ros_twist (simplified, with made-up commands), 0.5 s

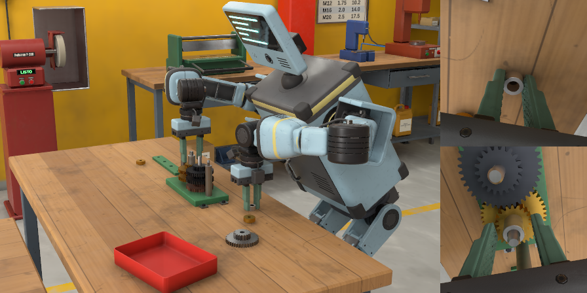R 478 -29 105, 1 0 -100, 100 0 1, 40. L 399 205 15, 0 0 -100, -100 1 0, 21. Base. Camera 1207 1626 643, -43 -86 -27, -89 45 0

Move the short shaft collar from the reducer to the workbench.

right_twist: {linear: {x: 0.000, y: 0.000, z: 0.000}, angular: {x: 0.00, y: 0.00, z: 0.00}}
right_gripper: {position: 0.000}
left_twist: {linear: {x: 0.000, y: 0.000, z: 0.000}, angular: {x: 0.00, y: 0.00, z: 0.00}}
left_gripper: {position: 0.040}
cmd_vel: {linear: {x: 0.000, y: 0.000}, angular: {z: 0.000}}
